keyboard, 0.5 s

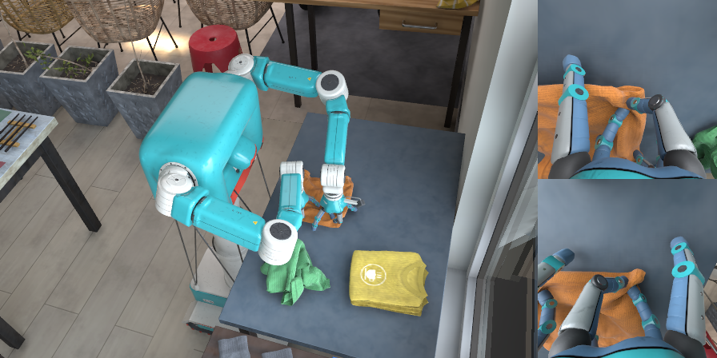R -60 1353 1049, 1 100 0, -44 0 90, 0, tips 0 -7 121, 76 0 122, 0 7 119, -79 0 120. L 59 1353 1020, -1 100 -1, 43 -1 -90, 0, tips 0 7 120, 80 0 120, 0 -6 118, -75 0 122. Base. Camera 1369, -9 74 67, 99 12 0

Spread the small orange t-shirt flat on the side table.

R> d1 r11 w2 x1 L> r11
